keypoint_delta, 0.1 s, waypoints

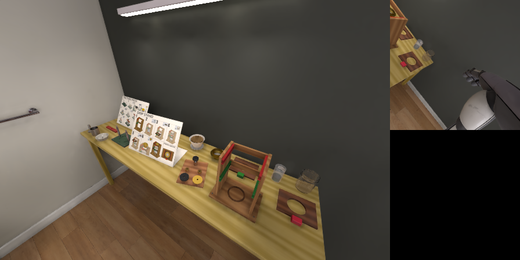R 519 136 -66, 0 100 0, 48 0 88, 81, tips 13 -31 89, 18 110 90, 3 111 91, -11 111 87. Base. Head 29 32. Camera 719, 0 52 85, 100 0 0

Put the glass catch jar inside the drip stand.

R500501502500499500500499500t500500500i500500500m500500500r500500500 B598553487 E499499
